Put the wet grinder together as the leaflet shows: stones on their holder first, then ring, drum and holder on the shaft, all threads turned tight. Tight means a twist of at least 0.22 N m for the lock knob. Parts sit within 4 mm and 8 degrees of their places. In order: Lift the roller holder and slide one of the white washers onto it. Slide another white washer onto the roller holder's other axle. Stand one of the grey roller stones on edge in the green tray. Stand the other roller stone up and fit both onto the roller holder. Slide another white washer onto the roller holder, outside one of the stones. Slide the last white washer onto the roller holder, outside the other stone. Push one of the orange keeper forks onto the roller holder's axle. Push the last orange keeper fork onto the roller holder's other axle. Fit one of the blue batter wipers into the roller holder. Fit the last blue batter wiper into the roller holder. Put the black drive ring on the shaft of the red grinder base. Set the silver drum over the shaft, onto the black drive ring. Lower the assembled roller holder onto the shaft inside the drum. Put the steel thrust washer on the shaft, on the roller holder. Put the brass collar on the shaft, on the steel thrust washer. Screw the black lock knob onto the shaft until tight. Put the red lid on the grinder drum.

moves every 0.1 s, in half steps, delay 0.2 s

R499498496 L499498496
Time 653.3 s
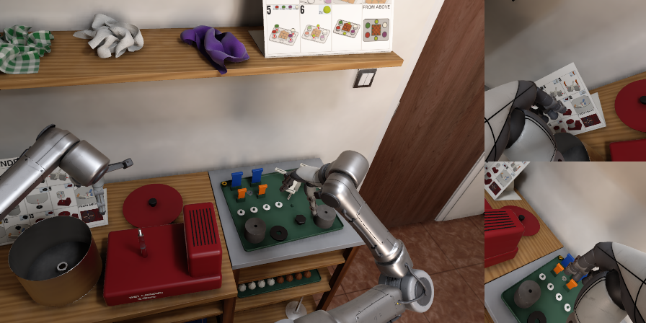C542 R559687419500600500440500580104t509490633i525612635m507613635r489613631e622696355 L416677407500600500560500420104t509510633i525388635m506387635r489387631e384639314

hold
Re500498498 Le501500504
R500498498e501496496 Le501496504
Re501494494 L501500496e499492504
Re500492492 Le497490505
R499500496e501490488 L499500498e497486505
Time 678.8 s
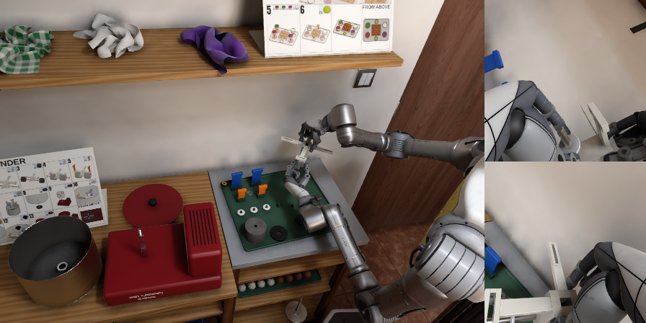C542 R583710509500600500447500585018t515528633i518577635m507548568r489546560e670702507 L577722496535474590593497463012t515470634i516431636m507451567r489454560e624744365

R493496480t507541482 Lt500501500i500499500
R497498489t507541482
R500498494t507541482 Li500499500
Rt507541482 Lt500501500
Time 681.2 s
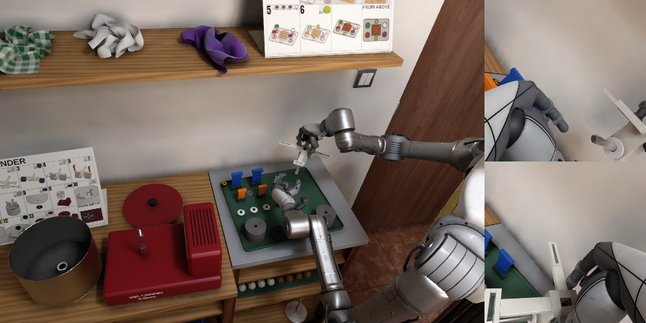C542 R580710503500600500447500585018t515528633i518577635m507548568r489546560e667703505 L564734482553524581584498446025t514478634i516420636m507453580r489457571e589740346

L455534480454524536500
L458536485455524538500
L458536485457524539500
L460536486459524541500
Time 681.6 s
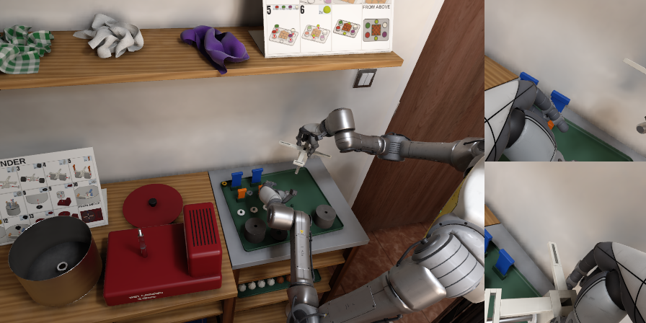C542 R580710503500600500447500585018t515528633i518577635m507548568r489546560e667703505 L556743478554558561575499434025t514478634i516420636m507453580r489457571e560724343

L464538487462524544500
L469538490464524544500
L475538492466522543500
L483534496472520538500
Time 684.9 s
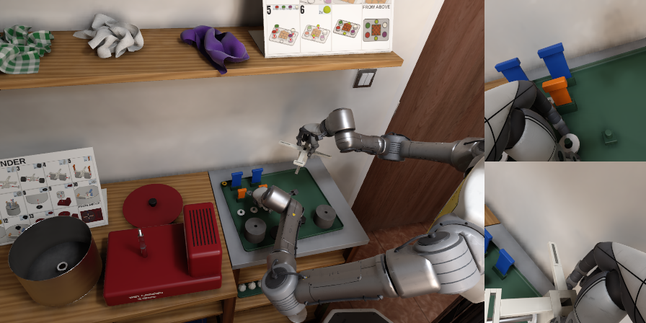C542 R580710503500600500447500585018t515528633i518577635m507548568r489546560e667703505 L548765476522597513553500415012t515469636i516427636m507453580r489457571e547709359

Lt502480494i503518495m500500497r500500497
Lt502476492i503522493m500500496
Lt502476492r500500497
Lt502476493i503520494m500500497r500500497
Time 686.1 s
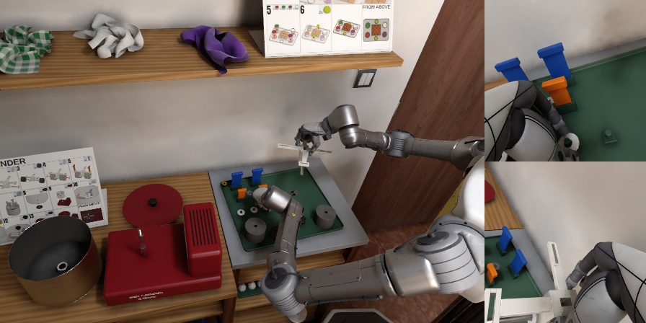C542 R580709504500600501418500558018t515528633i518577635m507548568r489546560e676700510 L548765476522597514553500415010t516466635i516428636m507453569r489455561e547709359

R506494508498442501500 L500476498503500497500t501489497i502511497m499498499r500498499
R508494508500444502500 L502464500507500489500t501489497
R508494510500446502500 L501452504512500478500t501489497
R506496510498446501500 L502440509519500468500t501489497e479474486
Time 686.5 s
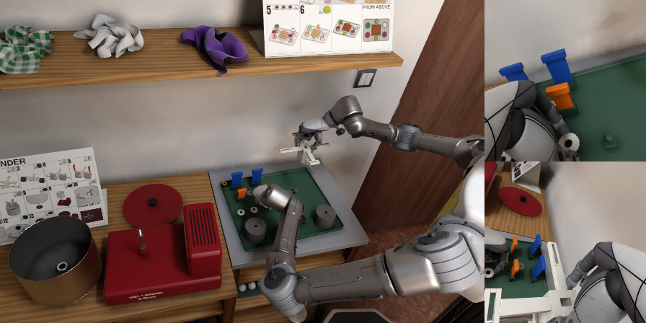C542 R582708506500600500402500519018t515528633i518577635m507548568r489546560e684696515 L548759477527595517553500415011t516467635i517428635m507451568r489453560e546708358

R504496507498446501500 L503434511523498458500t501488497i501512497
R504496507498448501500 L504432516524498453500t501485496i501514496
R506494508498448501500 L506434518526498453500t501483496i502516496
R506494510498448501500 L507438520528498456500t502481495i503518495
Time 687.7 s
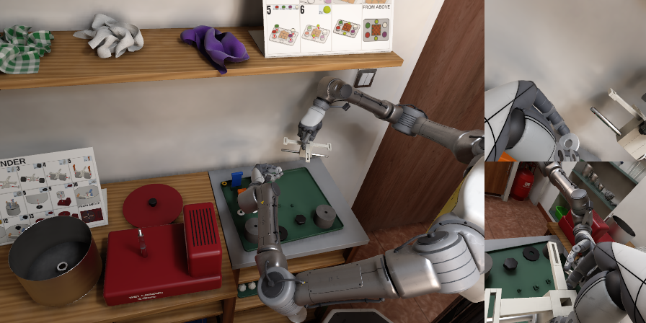C542 R584709512500600498445499417018t515528633i518577635m507548568r489546560e679680521 L556725492583515553554498416011t516467635i516428635m507451568r489453560e548710357

R505498505500446498500 L525490525531500458500t502479493i504521493
R505500505500448498500 L524496520526498463500t502478493i504522493
R504502501500452498500e449468491 L521498516520498472500t501481494i503519494
R502500499500464498500e462462496 L513498507512500485500t501488497i501512497
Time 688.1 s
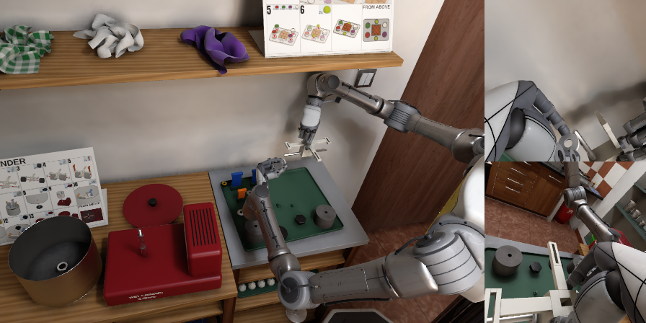C542 R585709514501600498481498402018t515528633i518577635m507548568r489546560e669676520 L560722498582480553554499416011t516466635i517428636m507451568r489453560e565724367

R502498499502478499500e475462502 L506498501506500493500t501490497i501511497
R500498498502490500500 L502498499t500489497
R500496498 L502498499t500489497
Lt501488497
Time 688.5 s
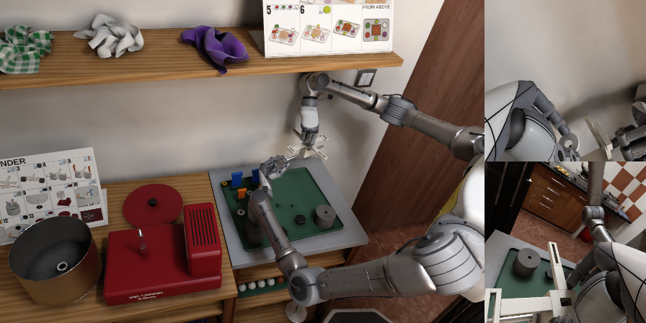C542 R585710514501600498496499400018t515528633i518577635m507548568r489546560e665670520 L561722498581474552554500416012t516467635i517428635m507451568r489453560e570727371

Lt501488497
Lt501488497
Lt501488497
Lt501488497
L504496499498502501500t501488497
L508496500497502503500t501488497
L512496503t501488497
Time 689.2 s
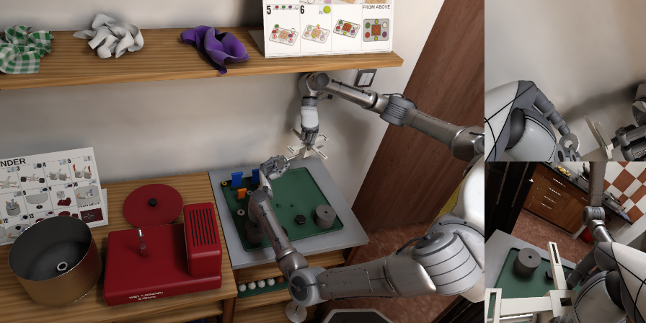C542 R585710514501600499496499400018t515528633i518577635m507548568r489546560e665670520 L562722499581474552554500416012t516467635i517428635m507451568r489453560e570727371

L515498506t501488497
L515498506t501488497
L510498502t501488497
L506498500t501488497
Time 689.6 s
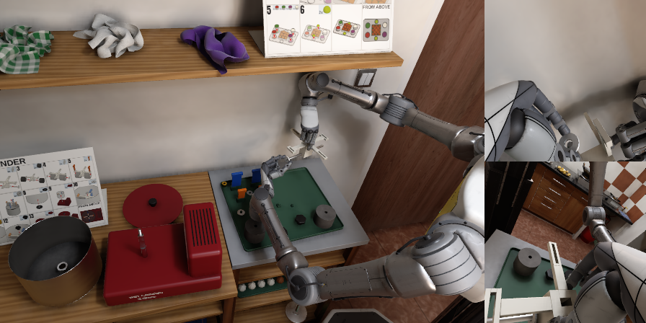C542 R585710514501600499496499400018t515528633i518577635m507548568r489546560e665670520 L564722500582476552553500415012t516467635i517428635m507451568r489453560e570727371

Lt501488497
Lt501488497
Lt501488497
Lt501488497
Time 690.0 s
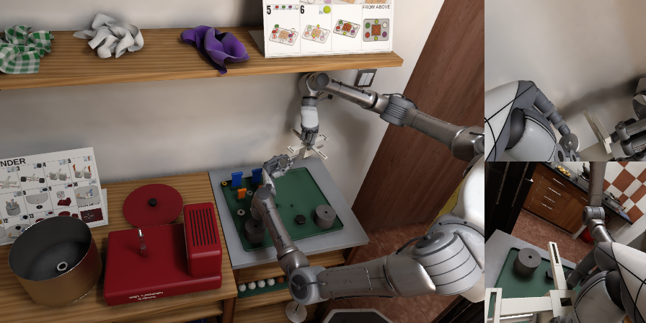C542 R585710514501600499496499400018t515528633i518577635m507548568r489546560e665670520 L565722500582476552553500415012t516467635i517428635m507451568r489453560e570727372

L504496501500500502500t501488497
L511496505t501488497
L524496512500502502500t501488497
L538498520t501488497
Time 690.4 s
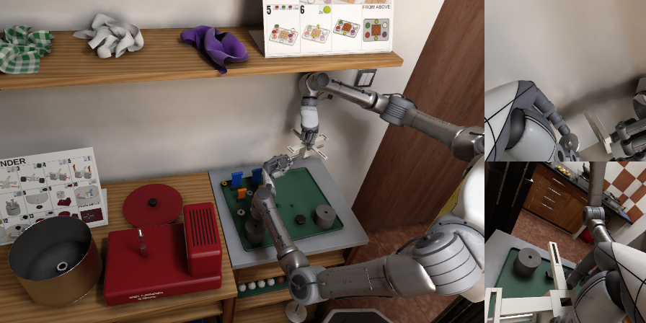C542 R585710514501600499496499400018t515528633i518576635m507548568r489546560e665670520 L566722501582477552553500415012t516467635i517428635m507451568r489453560e570727372

L545496526498502501500t501488497e506494524
L547496526498502501500t501489497e504492526
L538496520t500495499i500505499
L526498513500502502500t500501500i500499500
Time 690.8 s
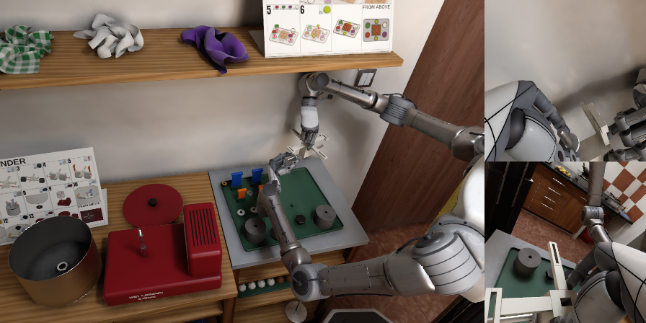C542 R585710514501600499496499400018t515528633i518576635m507548568r489546560e665670520 L573722506583478551552499415012t516467635i517428635m507451568r489453560e572726376

L515498506
hold
Lt500501500i500499500
Lt500501500i500498500
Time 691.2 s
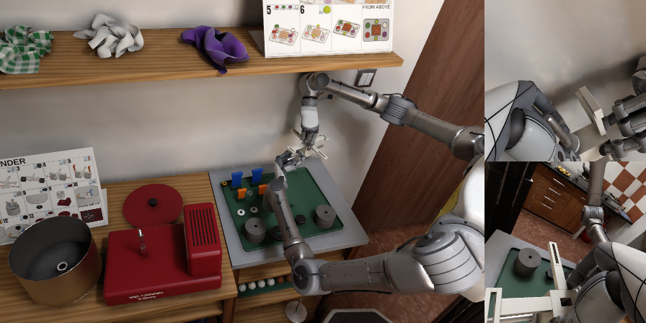C542 R585710514501600499496499400018t515528633i518576635m507548568r489546560e665670520 L578722509584479550551499414014t515469635i516427636m507451568r489453560e573726377

Lt499505500i500494500m500500501r500501501
R501492496500496500500 L499498496t498511499i500492500m500501506r500502505
R501484496500488500500e482472499 L490502491t498511499m500502508r500503507
R501472496500476500500e473450499 L474508479498500501500t499505499i500498500m500502508r500503507
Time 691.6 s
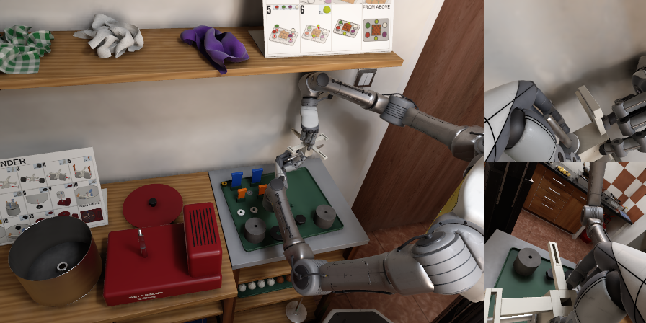C542 R585710514501600499496499400018t515528633i518577635m507548568r489546560e664669520 L578722509584479550551499414019t515472635i516423636m507451568r489453561e573726377

R499458496500462500500e460434494 L455514466496502507500i500501500m500500506r500501506
R499454496500458500500e457434489 L442516452492504516500t500498500i500502500m500500504r500500504
R499462496500462500500e458440487 L437516440485506527500m500500503
R501474496500470500500e464458487 L446510437480508536500
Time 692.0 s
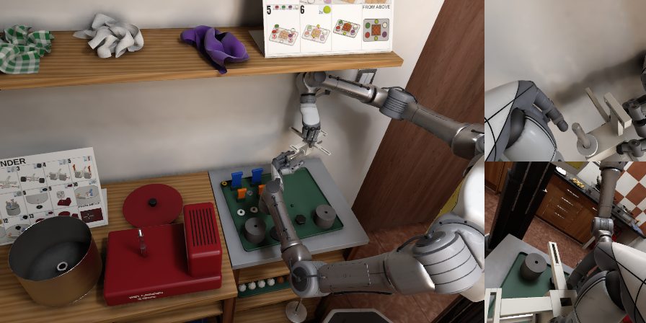C542 R585703514501600499521498402018t515528633i518577635m507548568r489546560e659657520 L569725503586486550550499413027t514479634i516420636m507453578r489456570e567724373

R501486496500484500500e476476490 L464502439478510544500r500500501
R503494497500494500500e487488493 L485494447476512547500
Re487494495 L502488453475512549500
R504498499 L517484459477512550500
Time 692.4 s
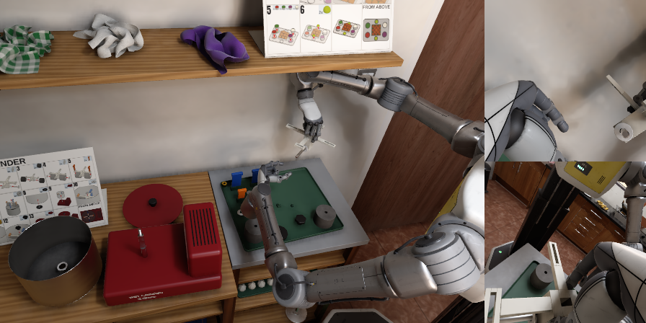C542 R584700514502600499535498406018t515528633i518577635m507548568r489546560e656651519 L561728490588520543544499410026t514479634i517420636m507453580r489456571e551713360

L528482464479512548500
L535478470482512547500
L542482472482512547500
L548482475484512547500
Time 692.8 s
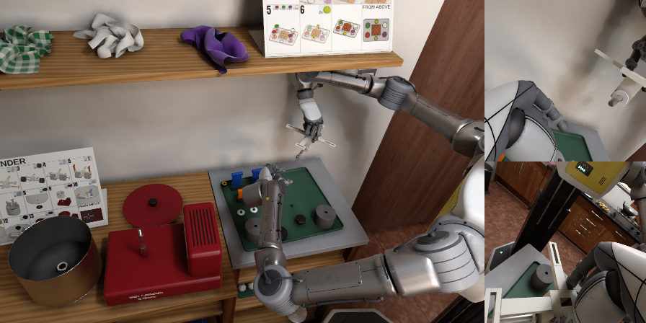C542 R585700514502600499535498406018t515528633i518577635m507548568r489546560e656650519 L565726482577556530537499407026t514479634i517420636m507453580r489456571e538698353

L553480477483512549500
L558482476483512551500
L562484477484512554500
L566488478486512554500
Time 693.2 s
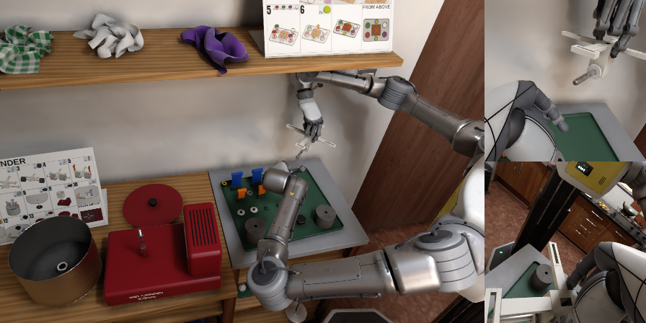C542 R585700514502600499535498406018t515528633i518577635m507548568r489546560e655650519 L573724476557580518530500405026t514479634i517420636m507453580r489456571e535691356

L568492478486514554500
L569498479486514556500
L569506480488512557500
L571514481488512555500
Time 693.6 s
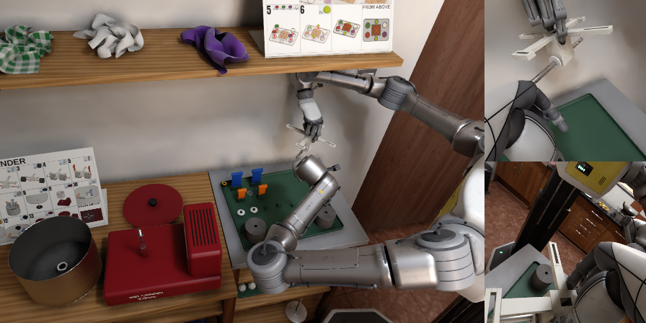C542 R585700514502600499535498406018t515528633i518577635m507548568r489546560e655650519 L585723471522597506522501403026t514479634i517420636m507453580r489456571e536688369

L569526480488514555500
L564540483490514555500e546500596
L560558484491512553500e554510588
L549572486493510550500e559520575
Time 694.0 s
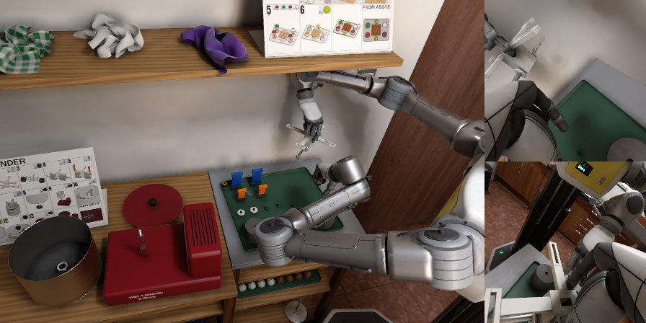C542 R585700514502600499535498406018t515528633i518577635m507548568r489546560e655650519 L597727467482598499514501401026t514479634i517420636m507453580r489456571e543688388

L538584489495510544500e556528556
L527580490495508534500e548530537
L517562492496506522500e532524519
L508538494499502510500e516514508
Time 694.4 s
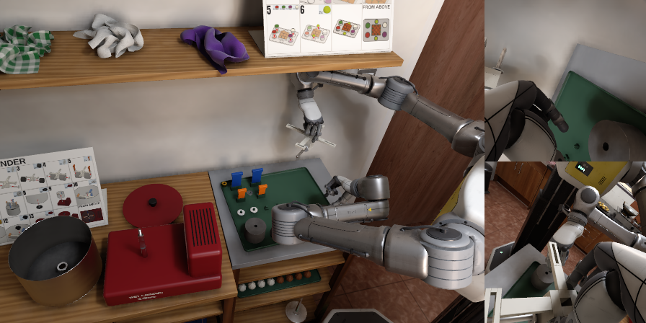C542 R585700514502600499535498406018t515528633i518577635m507548568r489546560e655650519 L605743465449586497506501400026t514479634i517420636m507453580r489456571e556693401

Le504506501
L500502498500500500500
hold
hold
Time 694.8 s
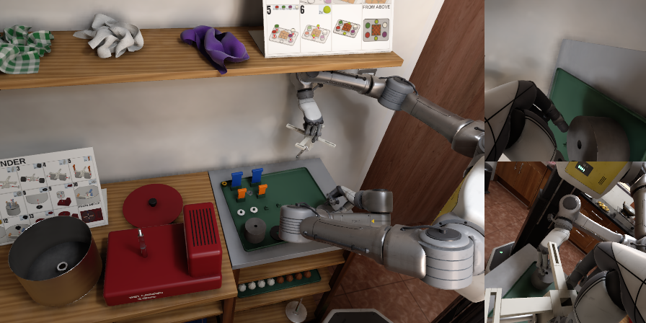C542 R585700514502600499535498406018t515528633i518577635m507548568r489546560e655650519 L606750464443582498505500400026t514479634i517420636m507453580r489456571e558695402

Li500499500m500500501
Lt499506501i501492501m500499510
Lt497517502i503481502m499490532
Lt496526500i506474500m498460550
Lt496525497m500444543
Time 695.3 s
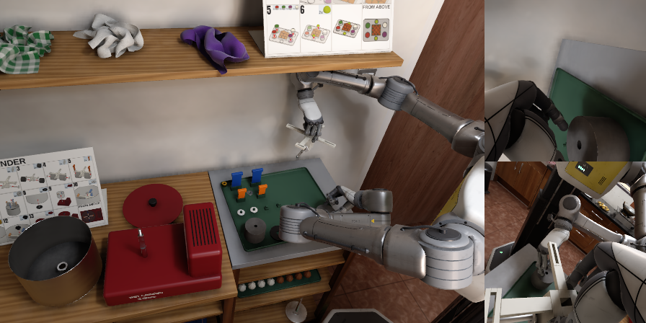C542 R585700514502600499535498406018t515528633i518577635m507548568r489546560e655650519 L606750464443582497505500400046t512490636i518406638m506450602r489456571e558695402

Li506486498m501447522
Lt499507498m502472503
Lm501487499
hold
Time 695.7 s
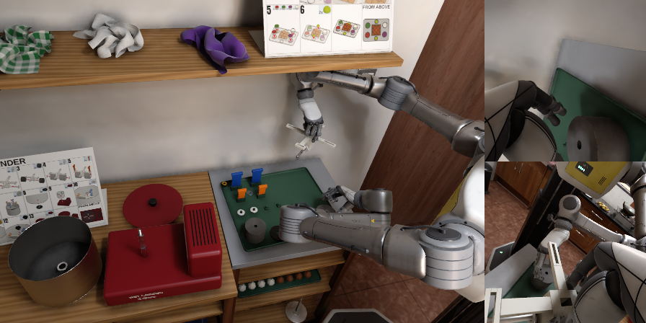C542 R585700514502600499535498406018t515528633i518577635m507548568r489546560e655650519 L606750464443582497505500400104t509510633i525388635m507392635r489456571e558695402

hold
L500504498
L500510498
L500518498
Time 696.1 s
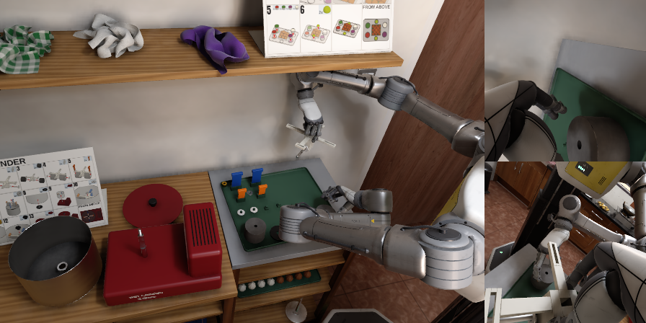C542 R585700514502600499535498406018t515528633i518577635m507548568r489546560e655650519 L606750464443582497505500400104t509510633i525389635m507388635r489456571e558696402

L500524498t501494501i500502500m500504500
L501530496t501492501i500504500m500506500
L499530498500502500500i500503500m500506501
L499528498t501496500i501499499m500506501
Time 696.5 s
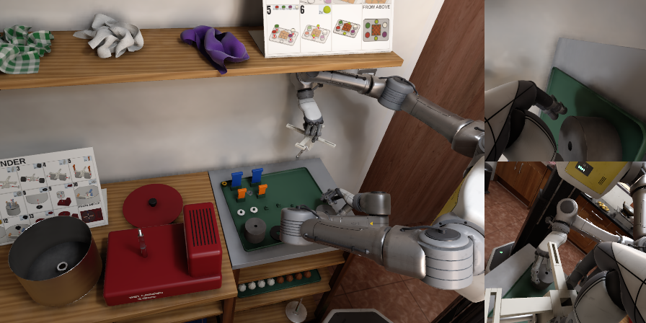C542 R585700514502600499535498406018t515528633i518577635m507548568r489546560e655650519 L606756464443582497505500400096t509505634i525394637m507391635r489456571e559698401

L499524498t501496500i501496498m500506500
L500516498t501496500
L500508498t501496500i500491498m500505500e500496502
Lt501496500m500505500
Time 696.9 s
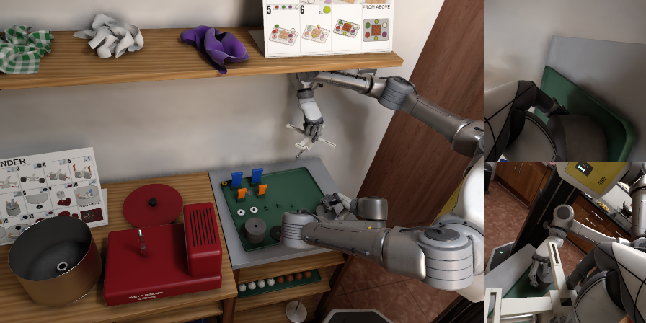C542 R585700514502600499535498406018t515528633i518577635m507548568r489546560e655650519 L606761465442582498504500400085t510499634i525397638m507399635r489456571e560700400

Lt501496500i500492498m500505500
Lt500501500m500505500
Lt500501500m500505500
Rt510541482 Lt500494501i500502501m500503500
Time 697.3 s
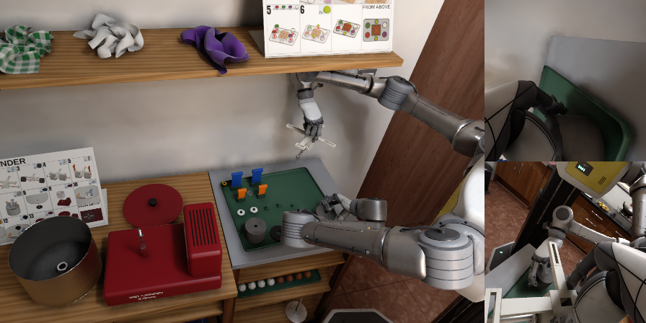C542 R585700514502600499535498406018t515528633i518577635m507548568r489546560e655650519 L606761465443582498504500400084t511497634i525389635m507404635r489456571e560700400

Lt501474499i499512503m500511499r500500498
Lt503457493i499521504m500519496r500500497
Lt504451490i499521503m500524495r500500497
Lt504453489i499515501m499527494r500500497
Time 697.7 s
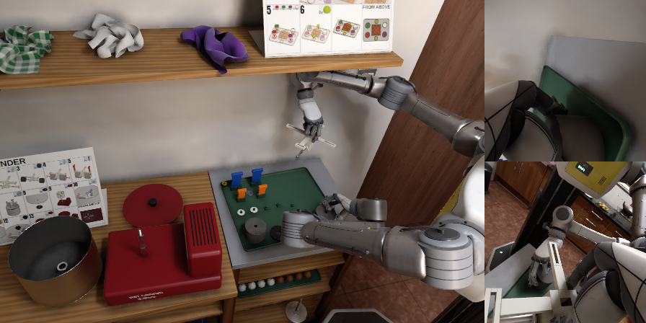C542 R585700514502600499535498406018t515528633i518577635m507548568r489546560e655650519 L606761464443582498504500400074t511493634i525401638m507405635r489456569e560700400

Rt510541482 Lt504453489r500500497
Rt510541482 Lt504453489r500500497
Rt510541482 L500496498t504452489r500500497
Rt510541482 L500488498500498498500t503452489r500499497
Rt510541482 L500476502501496494500t503453489r500499497
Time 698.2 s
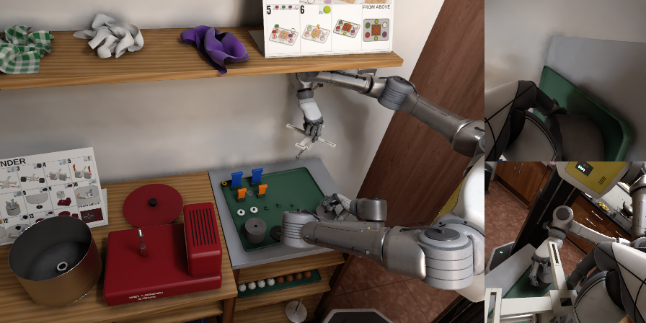C542 R585700514502600498535498406018t515528633i518577635m507548568r489546560e655650519 L606761465443582498504500400072t512492634i525402638m506406635r489456565e560699400

Rt510541482 L495464511502490484500t503453489r500499497
Rt510541482 L490454522503482472500t503453489
Rt510541482 L482456537506476460500t503453489r500499498
Rt510541482 L477466550509472455500t503453489m500526494e478498474
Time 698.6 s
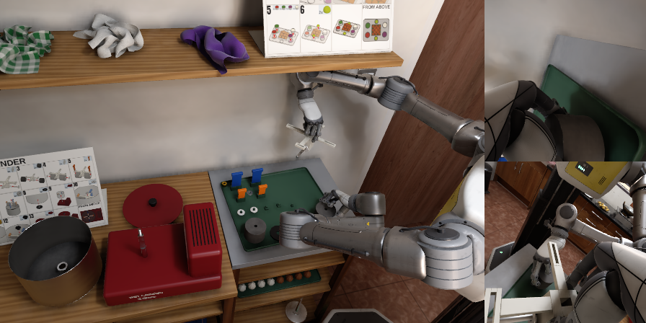C542 R585700514502600498535498406018t515528633i518577635m507548568r489546560e656650519 L605756467454588495511500401072t512492634i525402638m506406635r489455561e557699398

Rt510541482 L473474559514470452500t503453489r500499499e484504475
Rt510541482 L471478565517470451500t503453489e490510475
Rt510541482 L469482566519470451500t503453489e496518474
Rt510541482 L468484568522470454500t503453489e504524476
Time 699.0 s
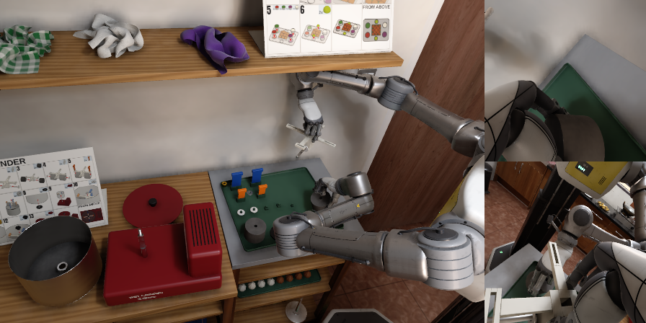C542 R585700514502600498535498406018t515528633i518577635m507548568r489546560e656650519 L601752480489599496532499405072t512492634i525402639m506406635r489454560e554700393

Rt510541482 L469488566526470455500t502453489e510532478
Rt510541482 L471492567527470457500t502453489e518536480
Rt510541482 L471496565529470458500t502453489e527542482
Rt510541482 L471498565533470459500t502453489e536548482
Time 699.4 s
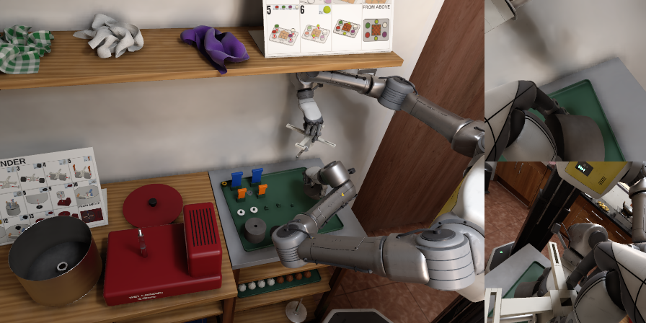C542 R585700514502600499535498406018t515528633i518577635m507548568r489546560e656650519 L595750498525596515555499416072t512492634i525402639m506406635r489454560e556706389

Rt510541482 L474502560537470462500t502453489e548556483
Rt510541482 L477504556538470464500t502453489m501525494e559560486
Rt510541482 L481510551538470464500t502452489e575564490
Rt510541482 L485516542537472468500t502452489e585564491
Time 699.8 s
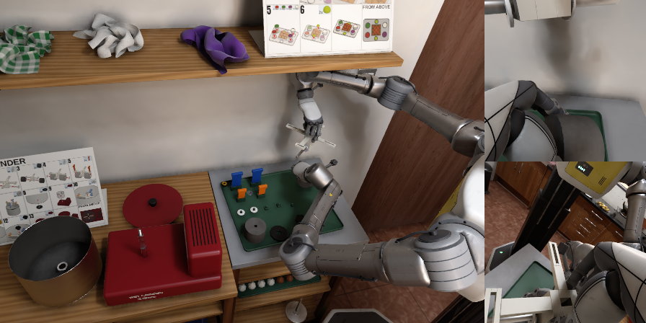C542 R585700514502600499535498406018t515528633i518577635m507548568r489546560e656650519 L590751513544578545571499430072t512493634i525402639m506406635r489454560e566717385

Rt510541482 L491520527533476475500t502452489e586556493
Rt510541482 L496522516525482484500t502453489e575544497
Rt510541482 L501520504515488491500t502453489i498512501e553528501
Rt510541482 L504516499507494496500t500468496i499508501m500517497
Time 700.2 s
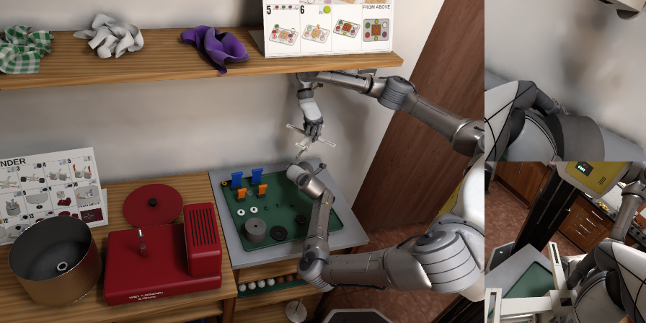C542 R585700514502600498535498406018t515528633i518577635m507548568r489546560e656650519 L588756520548559565581499442072t512493634i525402639m506406635r489454560e582728383

Rt510541482 L506508500t500492500i500502500m500504500
Rt510541482 L502502499t500501500i500499500m500499500
Rt510541482 Li500499500
Rt510541482 Lt500499500m500499500
